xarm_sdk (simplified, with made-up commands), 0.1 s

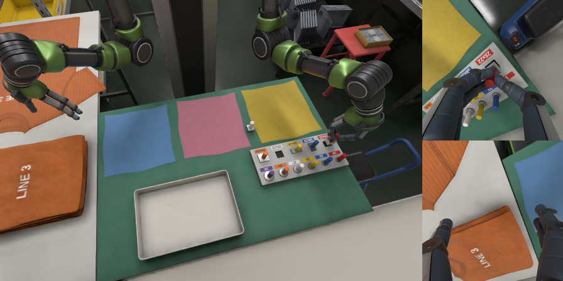R 258 -498 149, 0 0 -100, 34 94 0, 126, tips 0 -75 146, 12 74 147, -12 74 147. L 524 400 83, -5 -7 -100, 72 69 -8, 2, tips 0 10 145, 12 -7 146, -12 -11 146. Base. Camera 758 -100 707, -45 11 -89, 23 97 0
right.set_servo_cartesian([257.6, -497.5, 148.5, 180.0, 0.2, 159.8])
right.set_gripper_position(850)
right.move_thumb(0.0, -74.9, 145.6)
right.move_index(11.5, 73.6, 146.7)
right.move_middle(-11.5, 73.6, 146.7)
left.set_servo_cartesian([523.8, 399.6, 83.1, -175.3, 0.8, 134.0])
left.set_gripper_position(12)
left.move_thumb(0.0, 9.9, 144.6)
left.move_index(11.5, -7.0, 145.8)
left.move_middle(-11.5, -11.0, 146.5)
base.move(0.0, 0.0, 0.0)

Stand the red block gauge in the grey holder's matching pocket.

right.set_servo_cartesian([257.7, -497.6, 148.5, 179.9, 0.1, 159.8])
left.set_servo_cartesian([524.0, 399.7, 77.8, -175.7, 0.8, 134.0])
left.set_gripper_position(0)
left.move_thumb(0.0, -2.7, 138.7)
left.move_index(11.5, 0.6, 142.6)
left.move_middle(-11.5, 3.0, 140.5)
base.move(0.2, -0.1, 0.0)
